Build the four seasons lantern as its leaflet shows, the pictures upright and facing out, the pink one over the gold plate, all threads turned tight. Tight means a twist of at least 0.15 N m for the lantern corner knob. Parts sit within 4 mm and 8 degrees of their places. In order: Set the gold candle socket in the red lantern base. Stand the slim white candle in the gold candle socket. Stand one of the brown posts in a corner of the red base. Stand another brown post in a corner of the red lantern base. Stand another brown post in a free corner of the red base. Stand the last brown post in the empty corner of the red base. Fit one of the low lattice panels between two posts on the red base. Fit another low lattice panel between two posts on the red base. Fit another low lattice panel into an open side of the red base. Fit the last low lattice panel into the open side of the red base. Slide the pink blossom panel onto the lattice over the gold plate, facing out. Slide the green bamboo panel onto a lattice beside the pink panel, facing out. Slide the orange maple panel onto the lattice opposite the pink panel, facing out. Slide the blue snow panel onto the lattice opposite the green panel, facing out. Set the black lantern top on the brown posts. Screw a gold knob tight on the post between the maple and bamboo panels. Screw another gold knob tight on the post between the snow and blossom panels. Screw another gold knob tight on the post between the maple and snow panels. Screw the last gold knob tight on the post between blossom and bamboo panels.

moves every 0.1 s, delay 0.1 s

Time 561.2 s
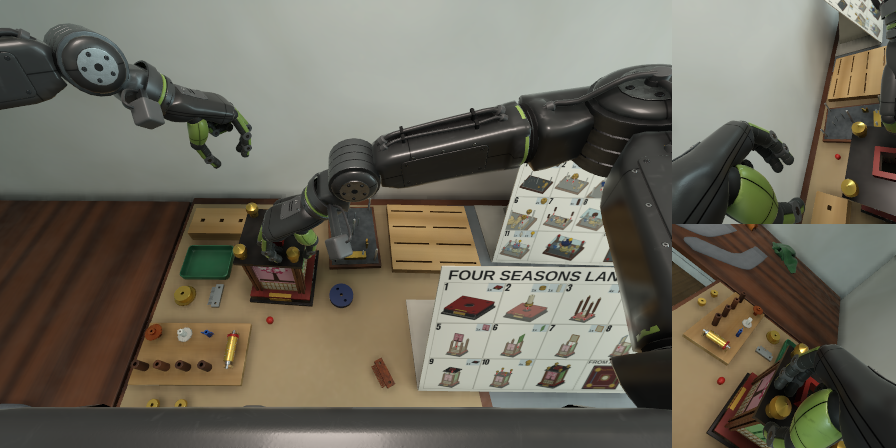C555 R479614319501600500401501490037t515521624i524572625m507573625r490540566l478539560e576546317 L451587355502600500424502436037t515479624i524427626m506428625r490459566l479461560e383525284 E500555

R502501498500460500500
R501498499500456500500
R500499499500453500500
R500499498500449500500t500501500i500499500m500499500
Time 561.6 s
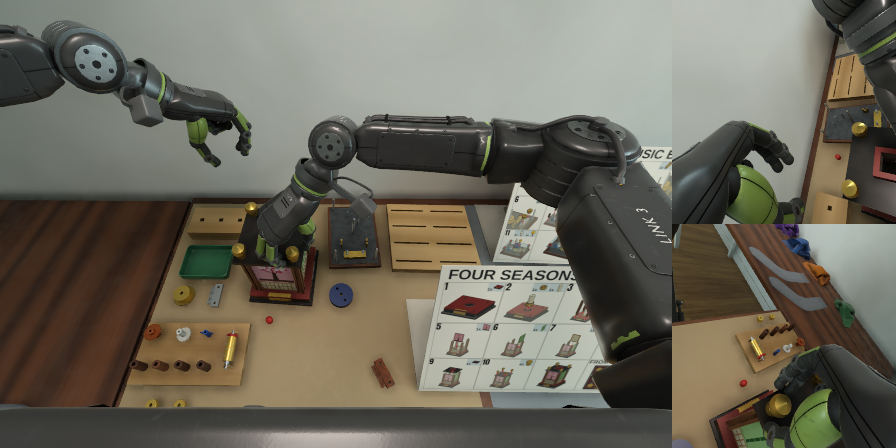C555 R479613319501600499420500440037t515521624i524572625m507573625r490540566l478539560e570557317 L450587354502600500424501436037t515479624i524427626m506428625r490459566l479461560e383525284 E500555

R501499499500448500500t500506499i499497499m500497499r500500499l501500499
R501499499500457500500t500501500i500499500m500499500r500499500l501500500
R502499499500478500500t500504500i500498500m500497500r500500499l500500499
R502499499t500499500i500501500m499500500r500500501l500500501
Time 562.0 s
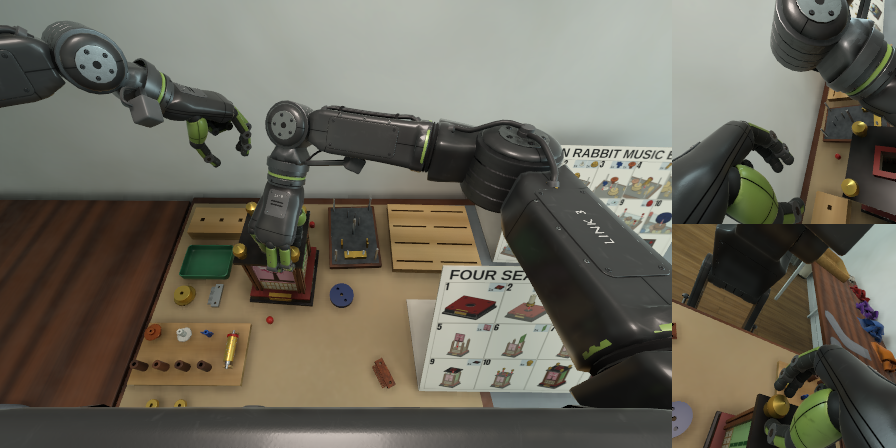C555 R479613318500600499474499403032t515524624i524571625m507570625r490540566l479539559e552560318 L451587354502600500424501435037t515479624i524427626m506428625r490459566l479461560e383525284 E500555

R503499499501499500500t500505499i500498499m500497499r500500499l500500499
Rt500499500i500500501m500501500r500500501l500500501
Rt500498501i500500501
Rt500501501i500497501m500496501
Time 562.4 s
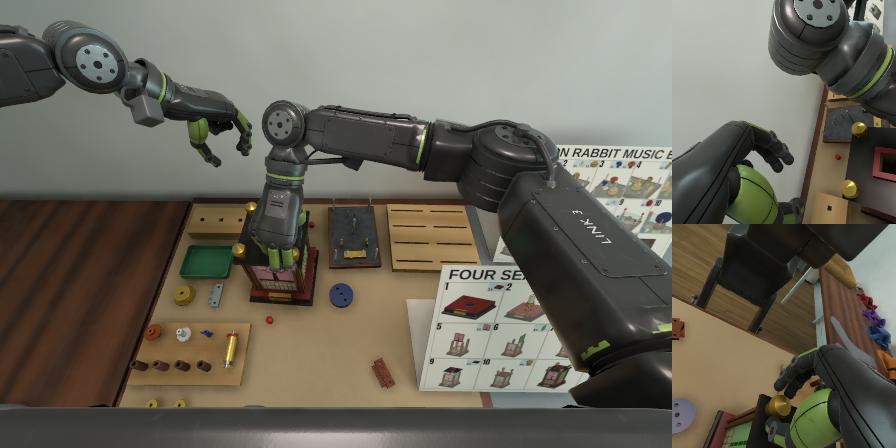C555 R479613318500600500475500403031t515525624i524570626m506570625r490540566l478539560e552560318 L451587354502600500424501436037t515479624i524427626m506428625r490459566l479461560e383525284 E500555

R501499499501501500500t500503501i500494500
R502499499501502500500t500505500i500493500m500495500
R502499499t500505500i500493500m500494500
R501499499500501500500t500505500i500493500m500494500
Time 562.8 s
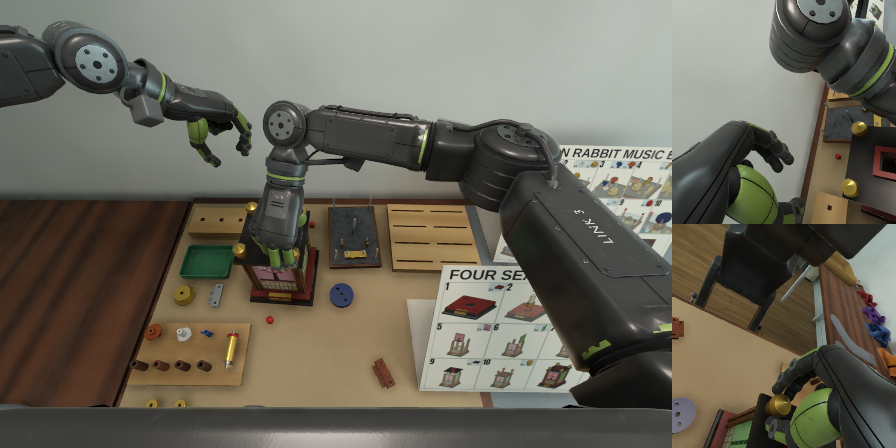C555 R480613319500600500473500404022t515528625i524564626m506565625r490540566l478539560e552560318 L451587354502600500424501436037t515479624i524427626m506428625r490459566l479461560e383525284 E500555

Rt500501500i500497500m500499500
R501499499500501500500t500506498i499497498m500499498r500500499l501500499
Rt501511497i499496498m500497498r500500497l501500497
R501499499500510500500t501513496i499494498m500495498e509499500
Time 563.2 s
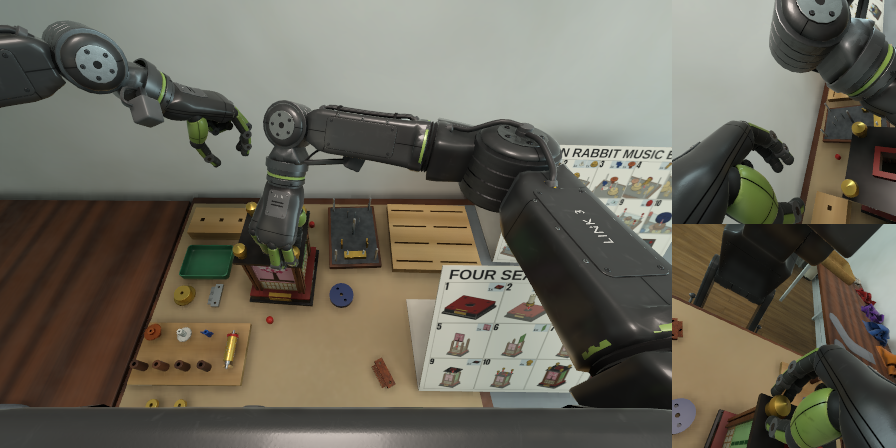C555 R480613319501600500472500404019t515529624i524562626m506563625r490540565l479539559e553560318 L451587354502600500424501436037t515479624i524427626m506428625r490459566l479461560e383525284 E500555

R501499498500530500500r500500497l501500497
R502499499500545501500i499493498m499494498r500500497l501500497e542499498
R502499499500551501500r500500497
R501499499500550501500t502511497r500500497l500500498
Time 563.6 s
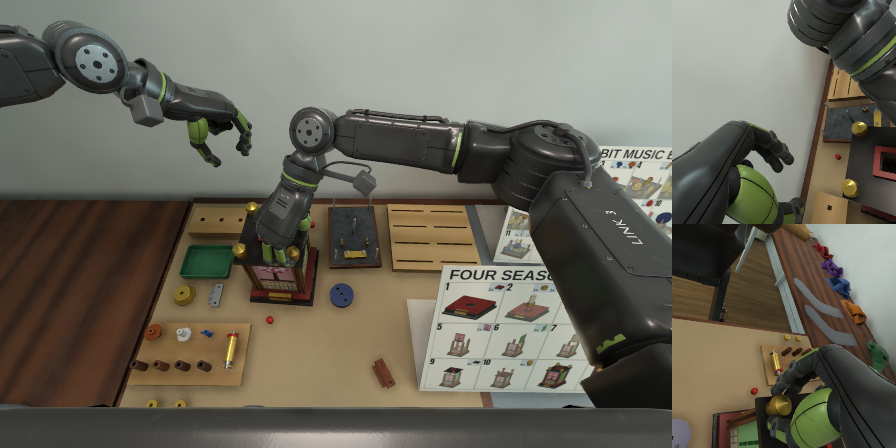C555 R480613319501600500425501434018t514530624i524561626m506563625r490540561l479539555e567559317 L451587354502600500424501436037t515479624i524427626m506428625r490459566l479461560e383525284 E500555

R500498498500545501500r500500497l500500498e530481496
R500498498500542501500
R500498499500538500500t503512497r500501498l500501498e511471499
R501499499500535500500e503471500
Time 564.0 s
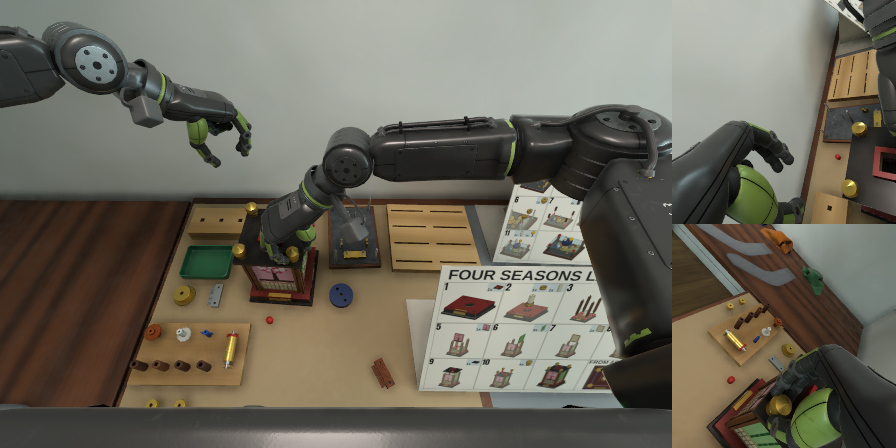C555 R479613319501600500400501490018t514529624i524561626m506562625r490540558l479540553e577550316 L450587354502600500424501436037t515479624i524427626m506428625r490459566l479461560e383525284 E500555

R501499498500533500500
R502499498500534501500i498493498r500501499l500501499
R501499498500536501500
R501499499500539500500
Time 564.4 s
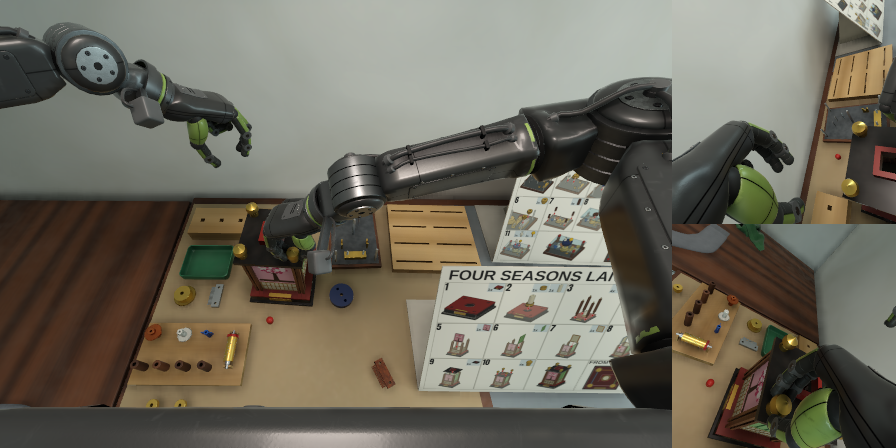C555 R480614318500600500405500533017t514530624i524562626m506562625r490541557l478541552e577546316 L451587354502600500424501436037t515479624i524427626m506428625r490459566l479461560e383525284 E500555

R500499500500544500500r499501499l500501499e481517505
R500499500500549500500
R500499500500552500500
R501499499500552500500e455516504
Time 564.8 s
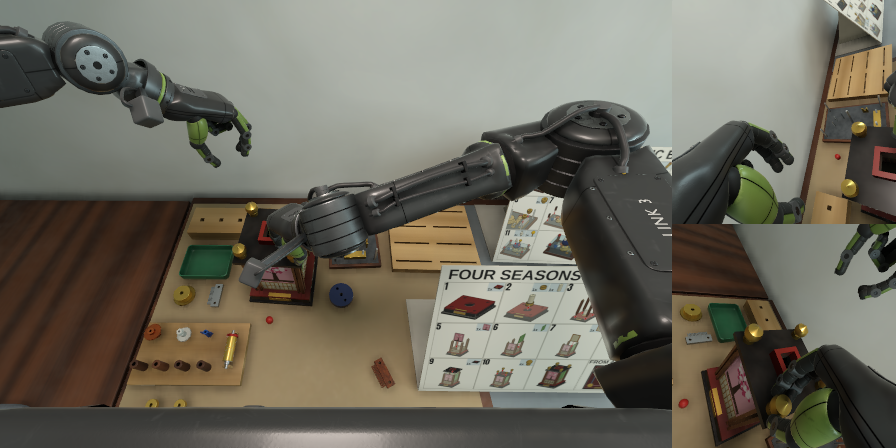C555 R479613319500600499445500584018t515530624i524562626m506562625r490542556l478542551e570553318 L450587354502600500424501436037t515479624i524427626m506428625r490459566l479461560e383525284 E500555

R501499499500553500500
R501499499500549500500t502509498i499494498m500496498r500501500e452505499
R501499499500530499500t501503499i500498499m500499499e468495499
Rt500499500i500501500m500501500r500499500
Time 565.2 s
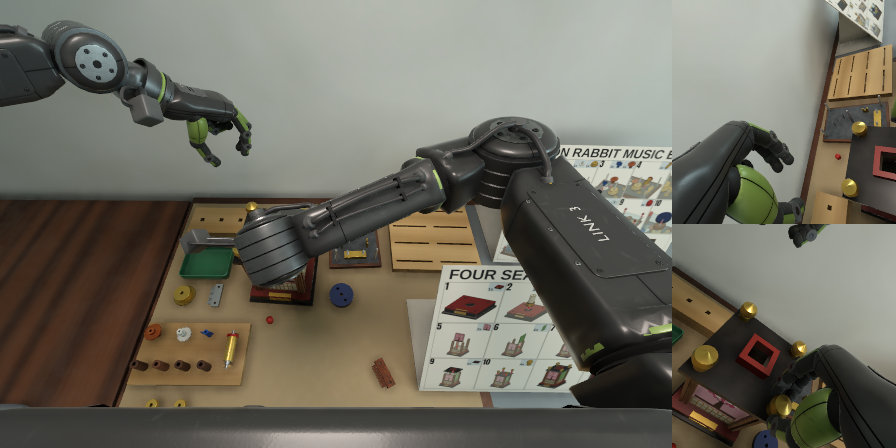C555 R480613319499600500515500599018t514529624i524562626m506563625r490543556l478542551e549557318 L451587355502600500424501436037t515479624i524427626m506428625r490459566l479461560e383525284 E500555

R502499499t500497500i500504500m500503500r500499500
Rt501495500i500505500m500505500
Rt501491500i500511500m500509500r500500503l500498504
R501499499500496500500t501495500i500508500r500499503l500499503
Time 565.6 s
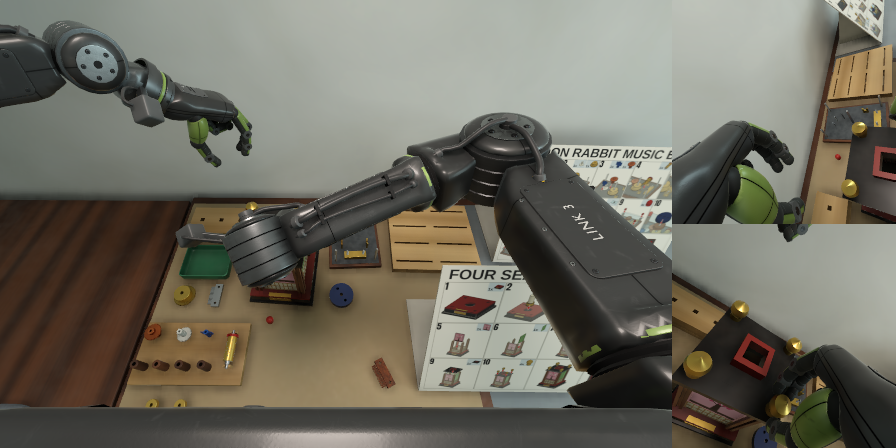C555 R480613319499600500516500599030t515523624i524568626m506569625r490541557l478541552e548557318 L451587355502600500424501436037t515479624i524427626m506428625r490459566l479461560e383525284 E500555

R501499499500478500500r500499507l501498506
R501499498500459500500m501501500l501500503e535485502
R502499498500450500500r500500504l500500503
R502498499500448500500i500499500r500500502l500500502e546483497
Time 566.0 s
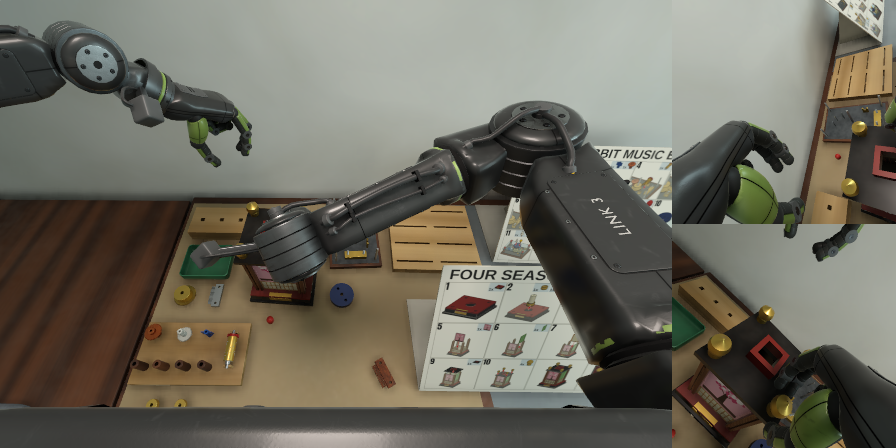C555 R480614319500600500467500594037t515521624i524573626m506573625r490540564l478540557e561552319 L451587355502600500424501436037t515479624i524427626m506428625r490459566l479461560e383525284 E500555

R501498499500448500500r500500502
R501498498500449500500r500500502e534482494 Le500502501
R500499498499456501500l501500501e523477495
R500499499499463501500e509472497
